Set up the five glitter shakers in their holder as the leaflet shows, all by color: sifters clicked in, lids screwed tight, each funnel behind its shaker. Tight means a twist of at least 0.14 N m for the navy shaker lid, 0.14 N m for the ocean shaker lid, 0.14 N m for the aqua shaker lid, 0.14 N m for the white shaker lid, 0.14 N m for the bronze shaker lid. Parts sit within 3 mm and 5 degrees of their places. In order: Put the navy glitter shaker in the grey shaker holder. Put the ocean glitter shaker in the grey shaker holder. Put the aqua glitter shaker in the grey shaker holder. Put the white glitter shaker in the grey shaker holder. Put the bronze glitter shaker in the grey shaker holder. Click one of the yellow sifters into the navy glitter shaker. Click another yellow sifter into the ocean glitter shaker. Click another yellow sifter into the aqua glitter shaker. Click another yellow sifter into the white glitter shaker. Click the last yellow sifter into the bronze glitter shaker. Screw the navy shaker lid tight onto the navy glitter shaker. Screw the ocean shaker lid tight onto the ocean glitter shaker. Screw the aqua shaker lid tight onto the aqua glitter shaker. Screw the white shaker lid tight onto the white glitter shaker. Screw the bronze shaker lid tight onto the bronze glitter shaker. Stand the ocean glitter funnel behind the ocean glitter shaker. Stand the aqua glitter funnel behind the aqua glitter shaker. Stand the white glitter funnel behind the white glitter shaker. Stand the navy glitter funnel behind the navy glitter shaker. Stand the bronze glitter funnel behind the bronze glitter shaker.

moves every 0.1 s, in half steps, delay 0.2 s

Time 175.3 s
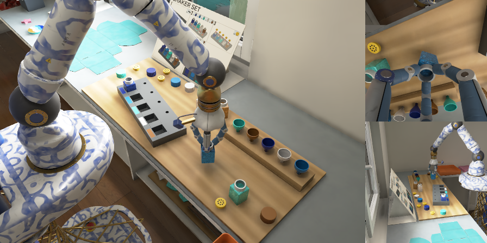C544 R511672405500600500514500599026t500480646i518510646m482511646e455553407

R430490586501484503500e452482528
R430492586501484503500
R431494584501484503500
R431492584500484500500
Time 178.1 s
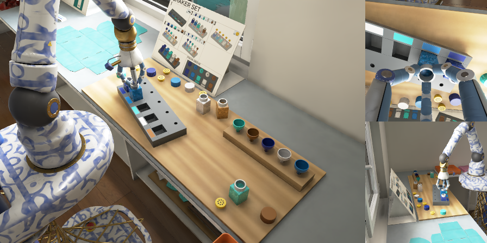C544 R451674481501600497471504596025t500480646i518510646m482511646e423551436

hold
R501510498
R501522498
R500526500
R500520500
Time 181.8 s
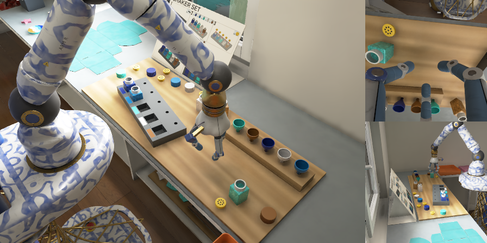C544 R517670394499600501471499596047t500468646i528516646m473515646e456552400

R562502417
R545518443
R524532469
R509524489
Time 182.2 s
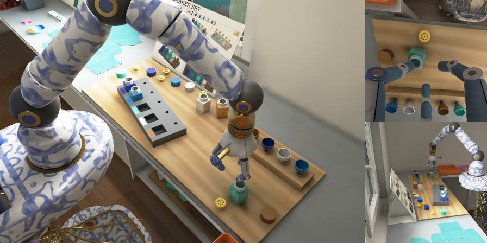C544 R530670376499600501471499596047t500468646i528516646m473515646e466559393

hold
R500500500
R500500500498500499500
hold
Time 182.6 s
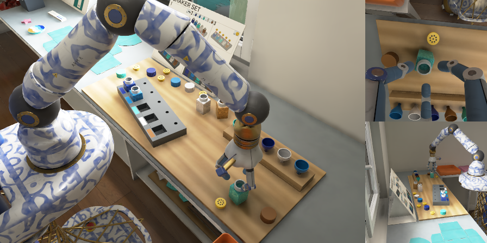C544 R532674373500600501471499596047t500468646i528516646m473515646e470563391

R500502500
R504512500
R509524499
R509530499
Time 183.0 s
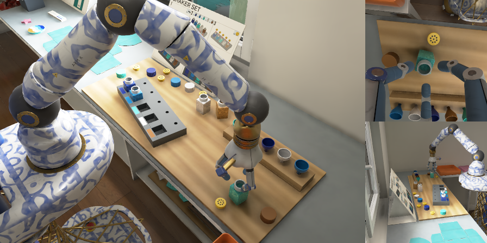C544 R533675373500600500471500596047t500468646i528516646m473515646e470563391

R503530499
R500518500
hold
hold
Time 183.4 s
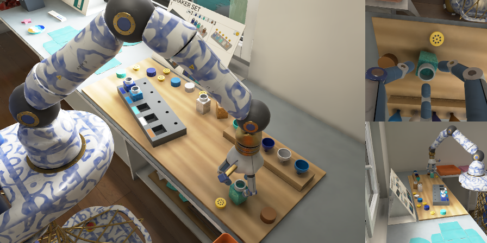C544 R534681373499600500471500596047t500468646i528516646m473515646e473567391

hold
Rt500502500i498499500m502499500
Rt500507500i493497500m506496500
Rt500511500i490495500m509495500
Rt500510500i491495500m509495500
Rt500503499i495497498m505497498
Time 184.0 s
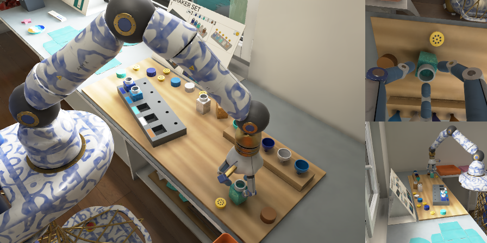C544 R534681373500600500471500596043t500471646i526515646m475514646e473567391

Rt500508496i489493494m512493494
Rt500514493i482489489m519489489
Rt500515493i481490490m520489490
R499496502m519490490
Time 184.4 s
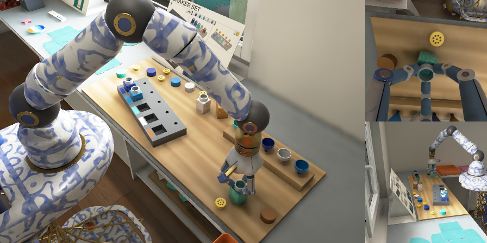C544 R534681373500600500471500596027t500478646i519510645m481510646e473567391

R492480510
R481466520
R462468545
R446478569
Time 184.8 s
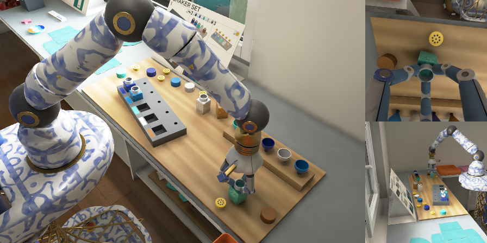C544 R533680374500600500471500596025t500479645i518510645m482510645e472566391

R437484580500502500500
R433488580
R432490582
R434490583
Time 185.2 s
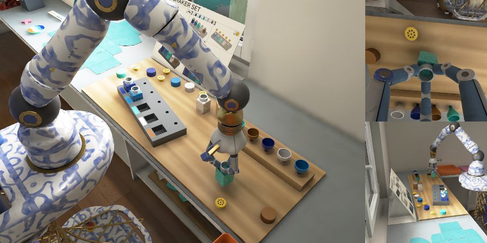C544 R523675387501600500472501596025t500479645i518510645m482510645e463557397

R434490583501502503500
R433490580
R433490580e451478534
R434490583500502500500
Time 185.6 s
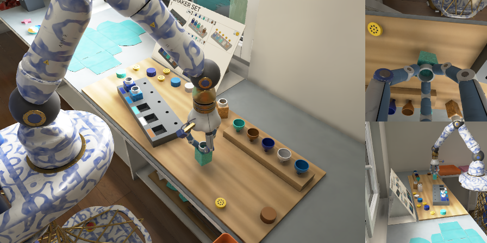C544 R508673405501600500473500596025t500479645i518510645m482510645e452550404

R434490583
R433488580501502503500
R433488580
R434490583
